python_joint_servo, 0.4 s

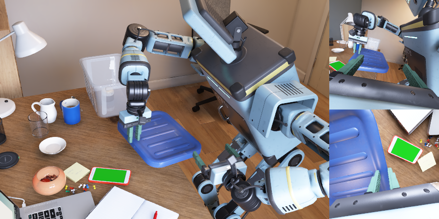R joints 136 17 -107 98 -81 74 -21, 499 -32 883, 7 2 -100, 98 17 7, 22. L joints 34 103 -33 129 13 59 -128, 318 237 977, -1 -100 1, -100 1 0, 110. Torso joints 350. Camera 853 1032 1756, -34 -76 -55, -92 38 4
right.servo_j([2.378, 0.298, -1.863, 1.716, -1.411, 1.297, -0.368])
right.gripper.move(0.022)
left.servo_j([0.588, 1.797, -0.574, 2.254, 0.220, 1.034, -2.226])
left.gripper.move(0.110)
torso.move(0.350)

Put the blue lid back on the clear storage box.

right.servo_j([2.507, 0.487, -1.810, 1.780, -1.319, 1.414, -0.476])
right.gripper.move(0.000)
left.servo_j([0.594, 1.805, -0.576, 2.258, 0.227, 1.036, -2.229])
torso.move(0.348)
